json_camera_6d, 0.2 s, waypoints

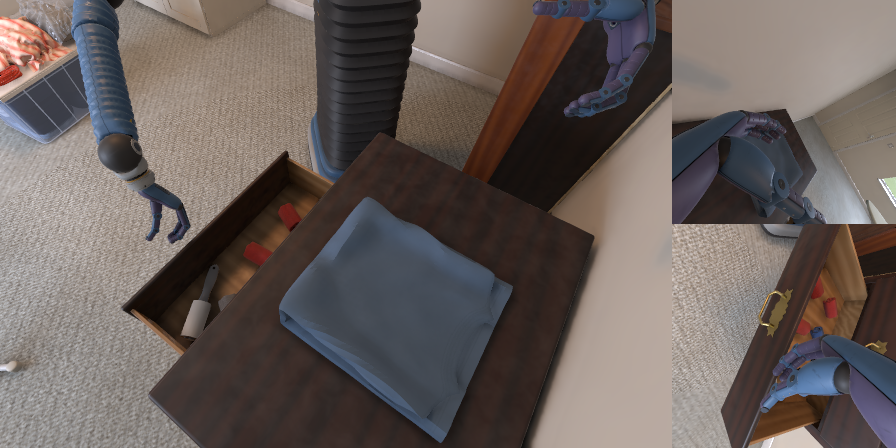R -465 30 923, -26 91 33, 84 5 54, 35, tips 15 18 144, 23 67 142, 6 67 142, -11 68 138. L 296 -222 455, -94 35 -7, -35 -93 9, 116, tips 15 27 139, 23 -111 142, 6 -111 142, -11 -112 137. Camera 1007, 1 -52 -85
{"right": {"position": [-0.465, 0.030, 0.923], "rotation": [-0.473, -0.414, 0.777, 0.842, 0.045, 0.537], "gripper": 0.035, "thumb": [0.015, 0.018, 0.144], "index": [0.023, 0.067, 0.142], "middle": [0.006, 0.067, 0.142], "ring": [-0.011, 0.068, 0.138]}, "left": {"position": [0.296, -0.222, 0.455], "rotation": [0.037, -0.109, -0.993, -0.352, -0.932, 0.090], "gripper": 0.116, "thumb": [0.015, 0.027, 0.139], "index": [0.023, -0.111, 0.142], "middle": [0.006, -0.111, 0.142], "ring": [-0.011, -0.112, 0.137]}}

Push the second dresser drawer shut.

{"right": {"position": [-0.469, 0.029, 0.945], "rotation": [-0.480, -0.322, 0.816, 0.872, -0.071, 0.485], "gripper": 0.026, "thumb": [0.015, 0.022, 0.144], "index": [0.023, 0.062, 0.142], "middle": [0.006, 0.062, 0.142], "ring": [-0.011, 0.063, 0.138]}, "left": {"position": [0.296, -0.222, 0.455], "rotation": [0.037, -0.109, -0.993, -0.351, -0.932, 0.089], "gripper": 0.116, "thumb": [0.015, 0.027, 0.139], "index": [0.023, -0.111, 0.142], "middle": [0.006, -0.111, 0.142], "ring": [-0.011, -0.111, 0.137]}}
